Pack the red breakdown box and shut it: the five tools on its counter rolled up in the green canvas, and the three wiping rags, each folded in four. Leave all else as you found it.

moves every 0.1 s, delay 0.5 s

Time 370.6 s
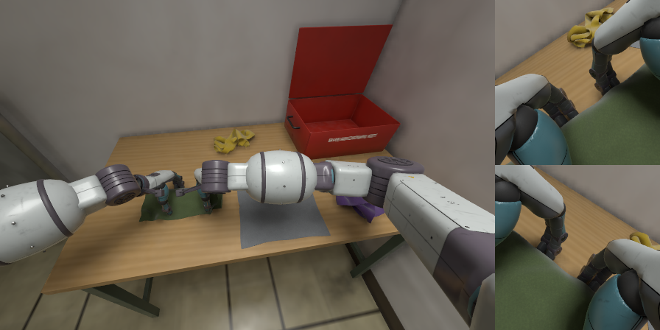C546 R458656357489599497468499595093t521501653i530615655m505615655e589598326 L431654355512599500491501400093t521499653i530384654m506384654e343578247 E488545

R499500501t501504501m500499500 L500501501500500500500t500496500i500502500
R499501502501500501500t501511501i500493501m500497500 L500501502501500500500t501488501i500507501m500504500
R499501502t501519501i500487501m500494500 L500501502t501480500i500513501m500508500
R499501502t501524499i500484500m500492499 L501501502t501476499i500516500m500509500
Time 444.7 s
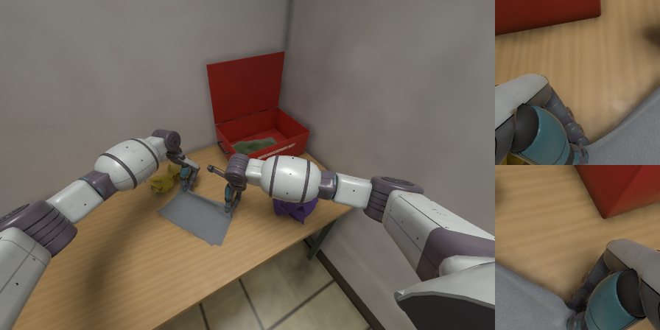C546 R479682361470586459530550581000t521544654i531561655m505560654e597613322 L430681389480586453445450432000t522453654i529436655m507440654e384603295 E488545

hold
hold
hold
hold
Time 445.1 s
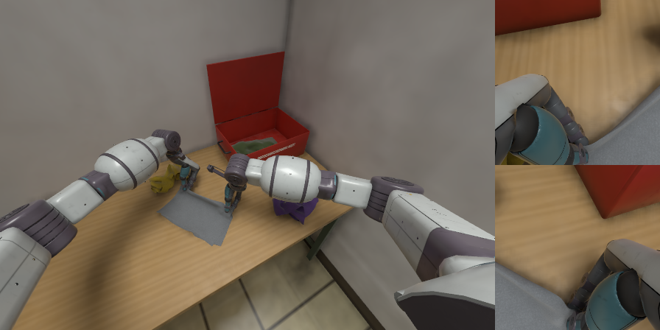C546 R479682361470586459530550581000t521544654i531561655m505560654e597613322 L430681389480586453445450432000t522453654i529436655m507440654e384603295 E488545

hold
hold
hold
hold
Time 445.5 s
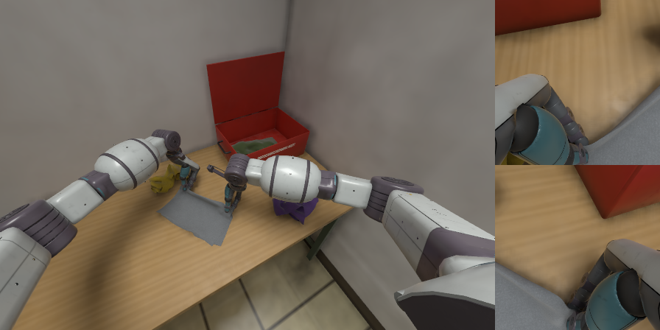C546 R479682361470586459530550581000t521544654i531561655m505560654e597613322 L430681389480586453445450432000t522453654i529436655m507440654e384603295 E488545

hold
hold
hold
hold
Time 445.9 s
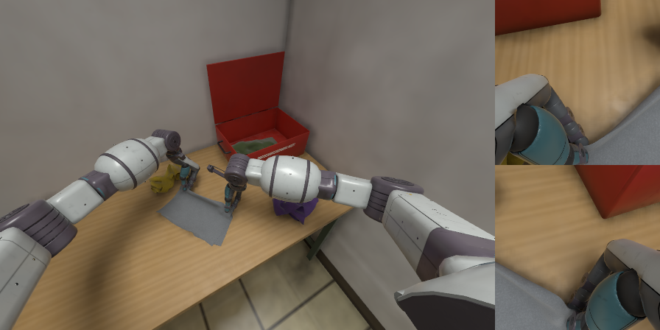C546 R479682361470586459530550581000t521544654i531561655m505560654e597613322 L430681389480586453445450432000t522453654i529436655m507440654e384603295 E488545

hold
hold
hold
hold
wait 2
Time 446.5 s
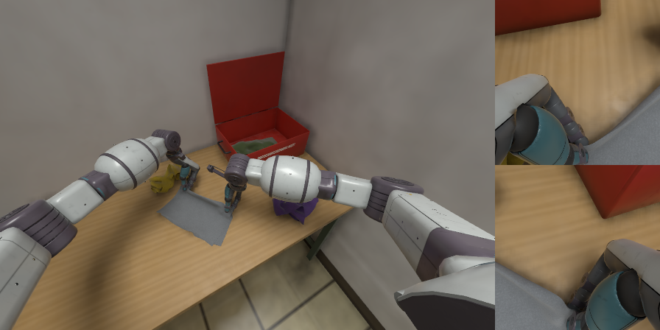C546 R479682361470586459530550581000t521544654i531561655m505560654e597613322 L430681389480586453445450432000t522453654i529436655m507440654e384603295 E488545

hold
hold
hold
hold
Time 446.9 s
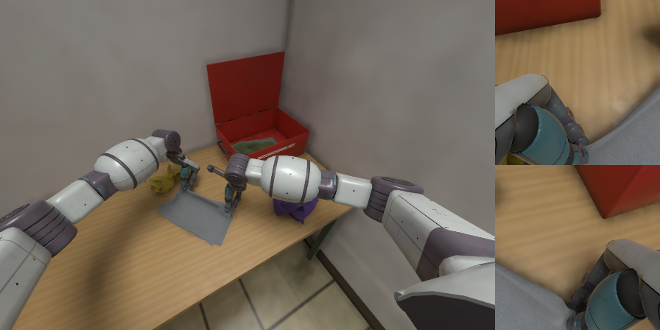C546 R479682361470586459530550581000t521544654i531561655m505560654e597613322 L430681389480586453445450432000t522453654i529436655m507440654e384603295 E488545

hold
hold
hold
hold
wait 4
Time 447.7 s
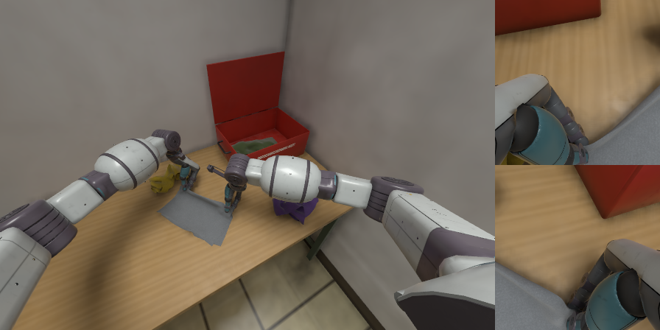C546 R479682361470586459530550581000t521544654i531561655m505560654e597613322 L430681389480586453445450432000t522453654i529436655m507440654e384603295 E488545

hold
hold
hold
hold
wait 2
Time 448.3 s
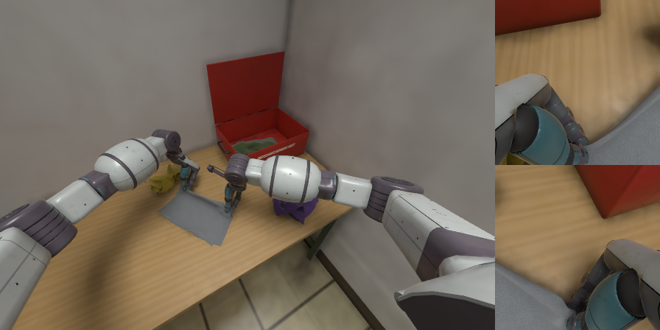C546 R479682361470586459530550581000t521544654i531561655m505560654e597613322 L430681389480586453445450432000t522453654i529436655m507440654e384603295 E488545

hold
hold
hold
hold
hold
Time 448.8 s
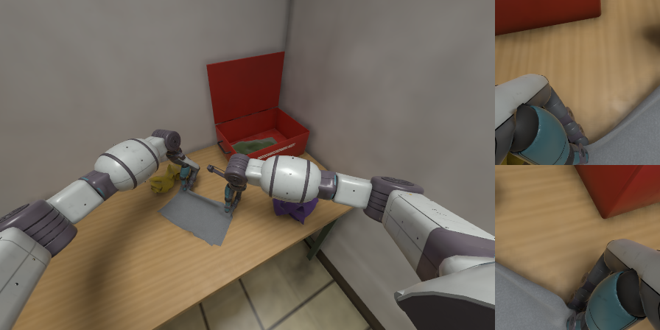C546 R479682361470586459530550581000t521544654i531561655m505560654e597613322 L430681389480586453445450432000t522453654i529436655m507440654e384603295 E488545

hold
hold
hold
hold
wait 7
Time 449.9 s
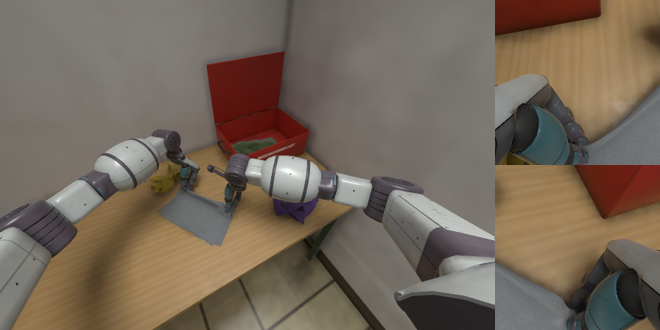C546 R479682361470586459530550581000t521544654i531561655m505560654e597613322 L430681389480586453445450432000t522453654i529436655m507440654e384603295 E488545

hold
hold
hold
hold
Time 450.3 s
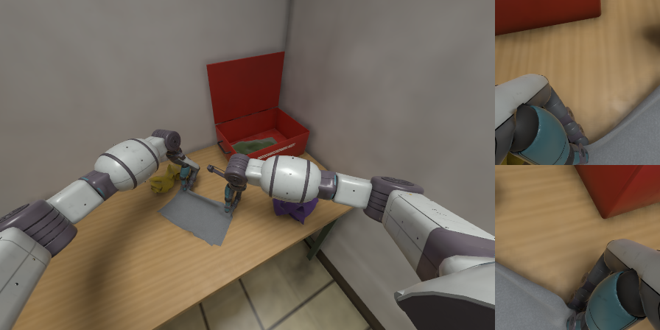C546 R479682361470586459530550581000t521544654i531561655m505560654e597613322 L430681389480586453445450432000t522453654i529436655m507440654e384603295 E488545

hold
hold
hold
hold
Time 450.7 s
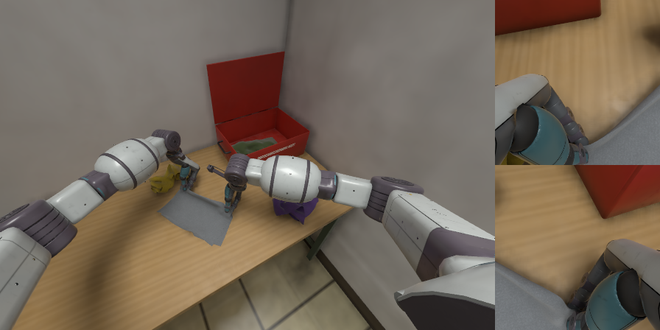C546 R479682361470586459530550581000t521544654i531561655m505560654e597613322 L430681389480586453445450432000t522453654i529436655m507440654e384603295 E488545

hold
hold
hold
hold
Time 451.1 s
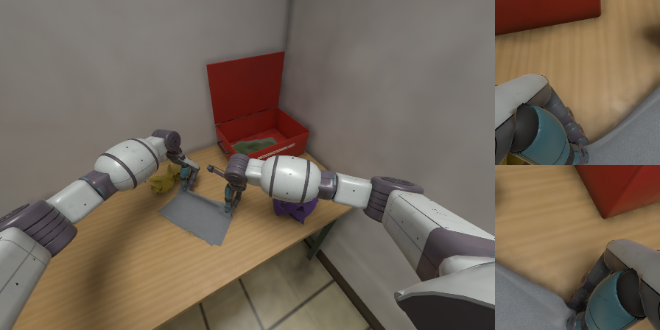C546 R479682361470586459530550581000t521544654i531561655m505560654e597613322 L430681389480586453445450432000t522453654i529436655m507440654e384603295 E488545

hold
hold
hold
hold
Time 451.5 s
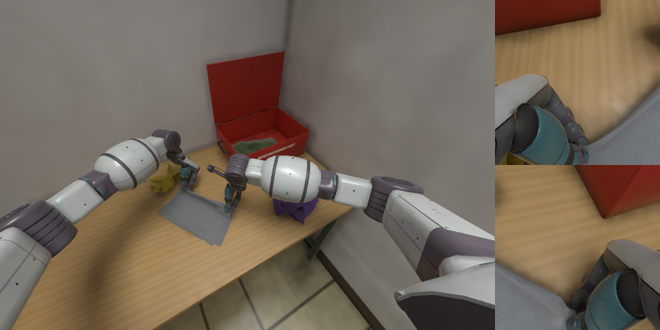C546 R479682361470586459530550581000t521544654i531561655m505560654e597613322 L430681389480586453445450432000t522453654i529436655m507440654e384603295 E488545

hold
hold
hold
hold
hold
